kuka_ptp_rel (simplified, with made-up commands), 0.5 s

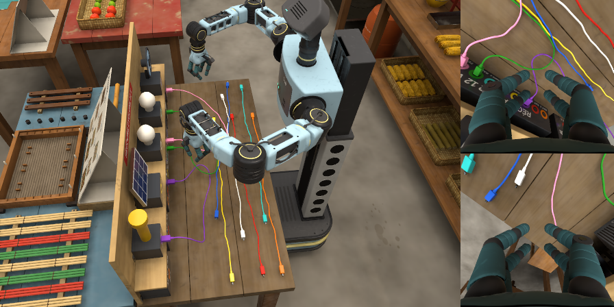R joints 62 76 -61 113 84 -94 -8, 425 -346 122, -1 -1 -100, 73 68 -1, 22, tips 19 -19 131, 19 19 131, -19 19 131, -19 -19 131. L joints 102 39 -104 105 97 -81 15, 460 130 133, 0 0 -100, -66 75 0, 22, tips 19 19 131, 19 -19 131, -19 -19 131, -19 19 131. Torso joints 652. Base. Camera 416 995 1229, -6 -61 -79, -100 10 0

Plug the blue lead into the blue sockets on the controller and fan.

R: PTP_REL {A1 0.06, A2 -0.52, A3 -0.09, A4 -0.63, A5 -0.17, A6 -0.16, A7 -0.16}
R: GRIP(21.6)
L: PTP_REL {A1 -0.19, A2 -0.26, A3 -0.03, A4 -0.68, A5 0.07, A6 0.02, A7 -0.42}
L: GRIP(21.4)
SET_base({forward -11.4, left -0.4, turn_left 0.01})
